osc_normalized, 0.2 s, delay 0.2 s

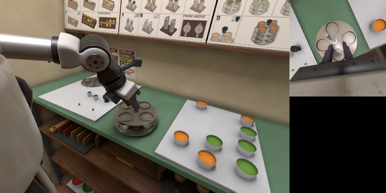R 621 110 106, 52 -12 -84, -22 -97 0, 30. Camera 274 -114 364, 78 40 -48, 48 -88 5

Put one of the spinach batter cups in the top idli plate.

[0.051, -0.321, -0.002, 0.003, -0.003, -0.236, 0.45]
